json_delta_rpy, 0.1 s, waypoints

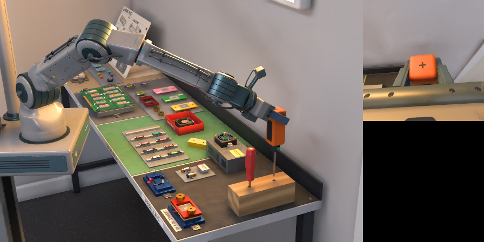R 800 -187 276, 76 34 -55, 40 -92 0, 42. Base. Camera 556 -1690 943, -2 91 -41, 100 1 -3

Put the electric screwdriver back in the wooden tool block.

{"arm": {"position": {"x": 0.1, "y": -0.2, "z": -8.2}, "rotation": {"roll": 0.0, "pitch": -0.3, "yaw": -0.4}, "grip": 0.29}, "base": {"forward": 0.1, "left": 0.0, "turn_left": -0.1}}
